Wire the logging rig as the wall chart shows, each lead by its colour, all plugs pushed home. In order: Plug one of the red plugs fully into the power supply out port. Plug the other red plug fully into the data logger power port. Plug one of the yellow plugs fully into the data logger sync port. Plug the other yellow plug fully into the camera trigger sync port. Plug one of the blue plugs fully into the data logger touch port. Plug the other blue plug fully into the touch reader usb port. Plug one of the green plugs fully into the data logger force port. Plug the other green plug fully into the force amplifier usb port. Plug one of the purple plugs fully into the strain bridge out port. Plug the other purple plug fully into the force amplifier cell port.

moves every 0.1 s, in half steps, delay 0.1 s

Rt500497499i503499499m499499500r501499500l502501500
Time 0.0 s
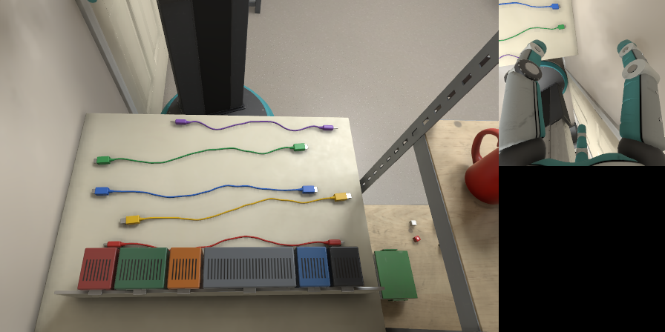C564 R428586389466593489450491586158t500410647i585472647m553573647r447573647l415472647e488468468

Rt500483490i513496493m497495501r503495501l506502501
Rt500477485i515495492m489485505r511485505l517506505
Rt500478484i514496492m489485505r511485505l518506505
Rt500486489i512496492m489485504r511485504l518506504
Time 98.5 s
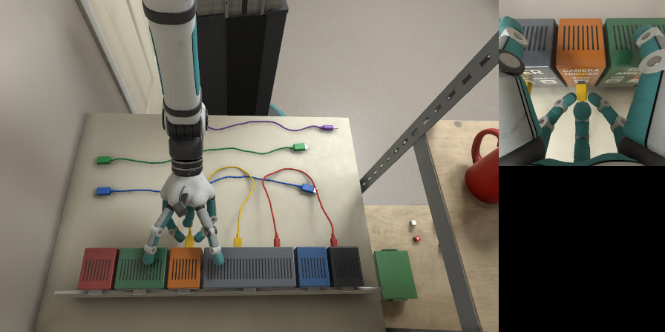C564 R474670292500572431441556558088t500385631i602467635m513515646r513483593l483493646e480525355

Rt500494495i505498497m499500500l500501500
Rt500493494i505498497m498498500
Ri505499497m497498500
Rt500498498i505499497l501501501
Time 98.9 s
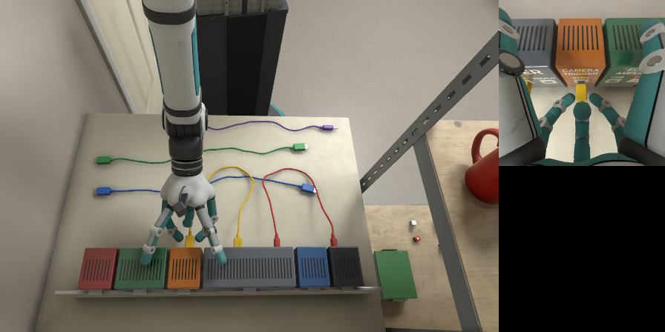C564 R474670292500572431441556558093t500378625i607465632m513516646r513483593l481494646e480525355

Rt500501501
hold
Rt500500499l501500500
Rt500500499
R501500504t500499499
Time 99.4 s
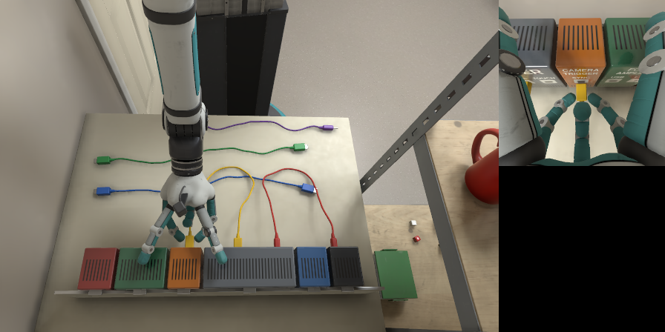C564 R474670292500572431441556558092t500378625i612464629m511515646r513483593l482494647e480525355

R501502510500498500500
R499504517
R500504519
R501506516500498500500
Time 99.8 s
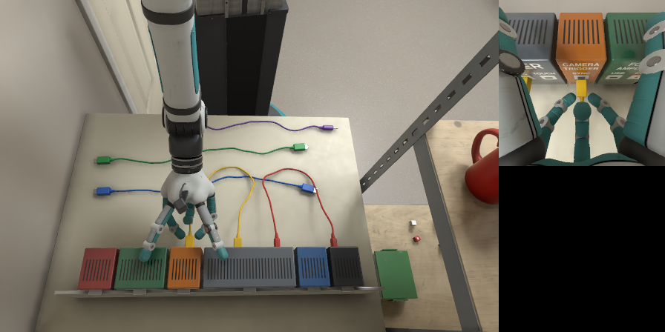C564 R474671294500572431441556558093t500375623i612464629m511515646r513483593l483494647e479526355

hold
R499500504
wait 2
Rm496494500l507502500
hold
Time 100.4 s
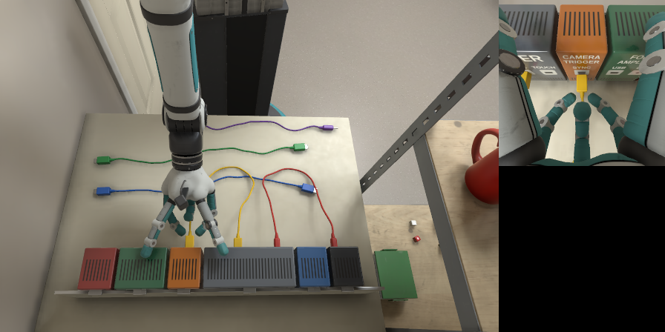C564 R474672296501572431440556557094t500375623i612464629m511515646r513483593l483494647e479526355

Rm495494500l508503499
Rm495493498l509503497
Rm495493497
Rm495493496l508503496
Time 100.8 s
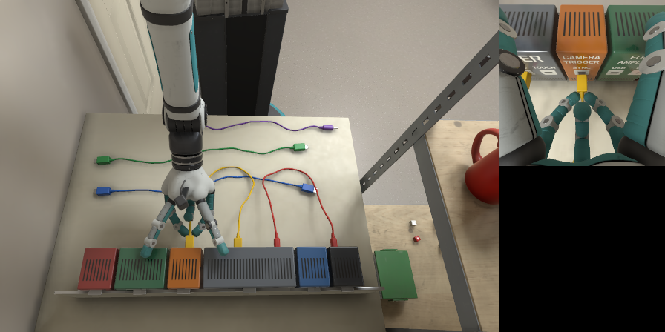C564 R474672296501572431440556557088t500375623i612464629m506509647r513483593l491497647e479526355

Rm493490495l512504494
Rm492490494l514506491
Rm491490493l514506490
Rm489488490l514507490
Rm488489490l514508490
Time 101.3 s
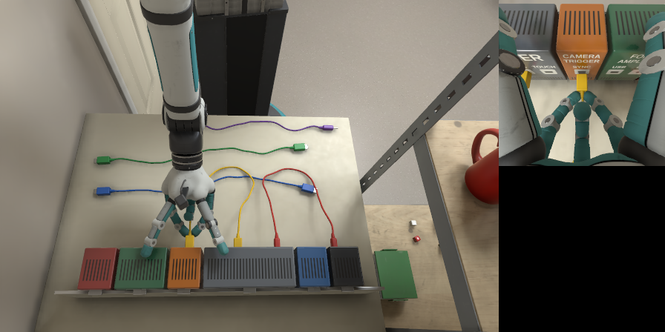C564 R474672296501572431440556558087t500375623i612464629m506507647r513483593l492496647e479526355

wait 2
R499498498
R501498496
R501498489
R501496483
R500496479
